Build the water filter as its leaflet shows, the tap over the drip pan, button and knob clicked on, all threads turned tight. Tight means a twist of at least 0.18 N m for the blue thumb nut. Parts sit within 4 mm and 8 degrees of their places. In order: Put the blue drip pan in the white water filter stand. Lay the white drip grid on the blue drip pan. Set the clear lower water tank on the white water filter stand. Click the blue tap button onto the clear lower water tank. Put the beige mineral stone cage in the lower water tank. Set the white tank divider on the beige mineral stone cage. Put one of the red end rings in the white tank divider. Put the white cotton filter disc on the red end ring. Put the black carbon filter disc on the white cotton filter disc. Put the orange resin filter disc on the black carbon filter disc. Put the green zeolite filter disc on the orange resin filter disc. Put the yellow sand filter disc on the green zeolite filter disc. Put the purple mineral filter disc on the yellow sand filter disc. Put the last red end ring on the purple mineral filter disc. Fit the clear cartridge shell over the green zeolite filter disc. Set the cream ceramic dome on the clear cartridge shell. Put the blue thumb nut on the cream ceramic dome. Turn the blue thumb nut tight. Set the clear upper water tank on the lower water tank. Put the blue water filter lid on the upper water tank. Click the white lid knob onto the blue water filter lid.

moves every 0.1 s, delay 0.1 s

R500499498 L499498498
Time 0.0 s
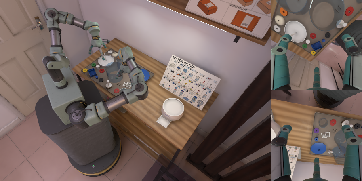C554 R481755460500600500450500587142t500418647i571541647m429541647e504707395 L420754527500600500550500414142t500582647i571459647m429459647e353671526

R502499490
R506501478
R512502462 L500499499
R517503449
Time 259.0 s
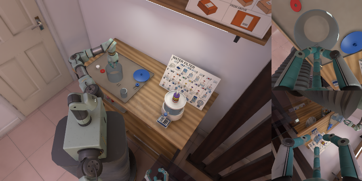C554 R523745292491564576493424564040t500472647i524514647m476514647e476730207 L452777507500600501563500578000t500508648i507496648m494496648e389731480

L557490458m506504496e547496520
L556486458e552493519
L556482458
L556479460
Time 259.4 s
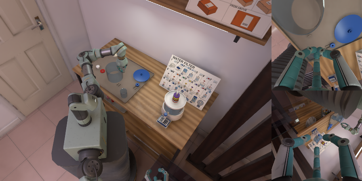C554 R523745292491564576493424564040t500472647i524514647m476514647e476730207 L471774494499600500563500578000t500508647i507497648m495497647e403731486

L555478460
L555477460
L555477459m505504496
L555477459i494503496
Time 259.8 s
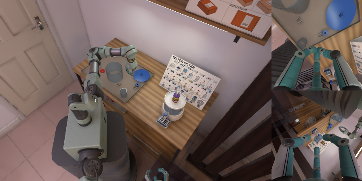C554 R523745292491564576493424564040t500472647i524514647m476514647e476730207 L490768481500600501563500578000t500508647i507497648m495497647e423724491

L555478459m505504497
L555478460t500496498
L555478460e565473487
L555477460i495503497e565473482
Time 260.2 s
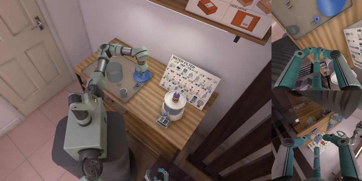C554 R523745292491564576493424564040t500472647i524514647m476514647e476730207 L509761467499600500563500578000t500508647i507497647m494497647e445716491

L555477460e563474478
L555477460
L555477460499499499500
L555478459
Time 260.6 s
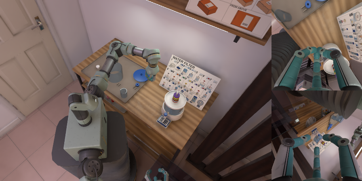C554 R523745292491564576493424564040t500472647i524514647m476514647e476730207 L528753454499600500563500578000t500508647i507497647m495497647e466707484

L555478460
L555478460m504503497
L555477460
L554478460t500497498
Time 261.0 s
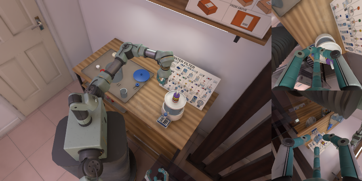C554 R523745292491564576493424564040t500472647i524514647m476514647e476730207 L547746441499600500562501578000t500508647i507497647m495497647e485701472

L553480461i495503497
L545489467
L531505478
L516514489
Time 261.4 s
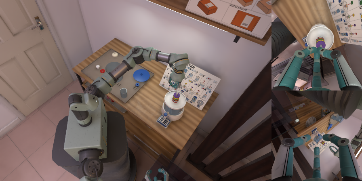C554 R523745292491564576493423564040t500472647i524514647m476514647e476730207 L565740428499600499562501578000t500509647i507497647m494497647e501695455

L505513497
Li496503497
hold
hold
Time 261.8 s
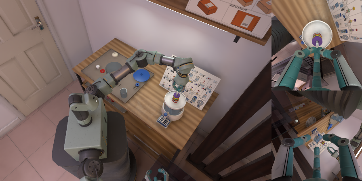C554 R523745292491564576493423564040t500472647i524514647m476514647e476730207 L570744425500600500562500578000t500509647i507497647m494497647e505697451

hold
hold
hold
L498499502
